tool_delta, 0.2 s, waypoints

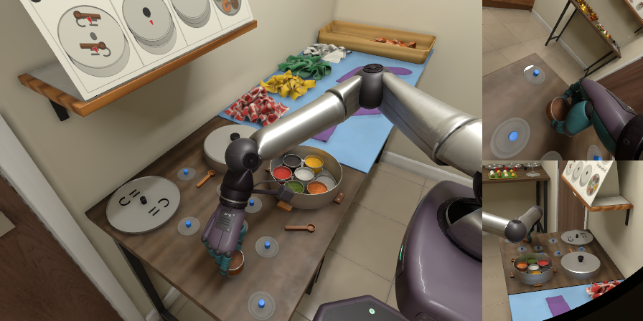R -37 590 323, 0 100 0, -41 0 -91, 32, tips 15 15 124, 15 79 125, 6 44 69, -10 40 61, -21 40 55. Base. Camera 1465, -2 67 74, 100 3 0

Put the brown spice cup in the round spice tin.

R504489476500500500486t501519497i502481497m500500497r500500497l500500498 B500500500
